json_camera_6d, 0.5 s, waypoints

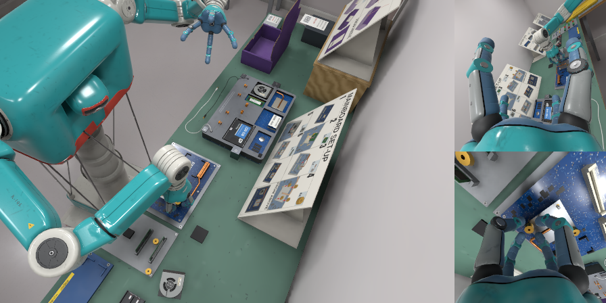R -146 144 880, -8 54 84, 37 -76 53, 26, tips 0 -20 123, 20 0 123, 0 20 123, -20 0 123. L -51 -312 856, -7 87 -49, -99 -12 -7, 126, tips 0 73 123, 73 0 123, 0 -73 123, -73 0 123. Base. Camera 866, 8 -54 -84
{"right": {"position": [-0.146, 0.144, 0.880], "rotation": [-0.927, -0.350, 0.136, 0.367, -0.765, 0.530], "gripper": 0.026, "thumb": [0.000, -0.020, 0.123], "index": [0.020, 0.000, 0.123], "middle": [0.000, 0.020, 0.123], "ring": [-0.020, 0.000, 0.123]}, "left": {"position": [-0.051, -0.312, 0.856], "rotation": [0.117, -0.477, -0.871, -0.990, -0.122, -0.067], "gripper": 0.126, "thumb": [0.000, 0.073, 0.123], "index": [0.073, 0.000, 0.123], "middle": [0.000, -0.073, 0.123], "ring": [-0.073, 0.000, 0.123]}, "base": [0.000, 0.000, 0.000]}

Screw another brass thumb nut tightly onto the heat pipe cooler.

{"right": {"position": [-0.146, 0.143, 0.878], "rotation": [-0.736, 0.537, -0.413, -0.673, -0.649, 0.355], "gripper": 0.026, "thumb": [0.000, -0.019, 0.123], "index": [0.020, 0.000, 0.124], "middle": [0.000, 0.019, 0.123], "ring": [-0.020, 0.000, 0.123]}, "left": {"position": [-0.051, -0.312, 0.856], "rotation": [0.117, -0.478, -0.871, -0.990, -0.121, -0.066], "gripper": 0.126, "thumb": [0.000, 0.073, 0.123], "index": [0.073, 0.000, 0.123], "middle": [0.000, -0.073, 0.123], "ring": [-0.073, 0.000, 0.123]}, "base": [0.000, 0.000, 0.000]}
